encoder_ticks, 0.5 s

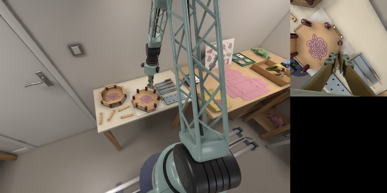R joints 10 41 119 0 20 -56, 685 -117 109, 0 0 -100, 71 -70 0, 5. Torso joints 163. Camera 51 183 807, 59 -23 -78, -36 -93 0
2163,2513,3400,2050,2278,1415,5,163

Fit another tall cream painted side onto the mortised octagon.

2163,2519,3400,2049,2272,1415,0,163
